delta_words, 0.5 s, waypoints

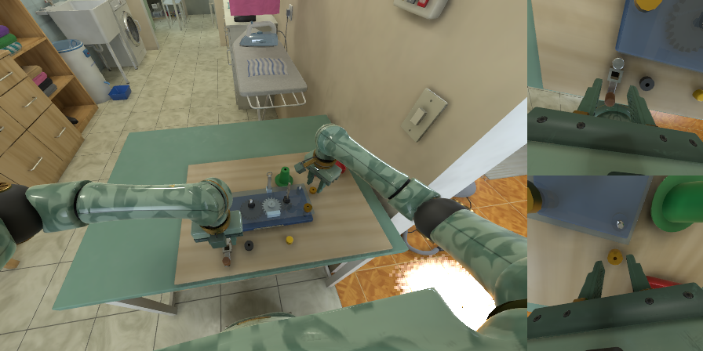R 179 551 403, 0 100 1, -61 -1 79, 36. L -107 526 194, -1 100 -1, 99 1 15, 40. Base. Head -10 51. Camera 603, 0 78 63, 100 0 0

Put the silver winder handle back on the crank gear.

R right 0 L left 1 down 52 away 2 tipaway 0 B500500500 E500500
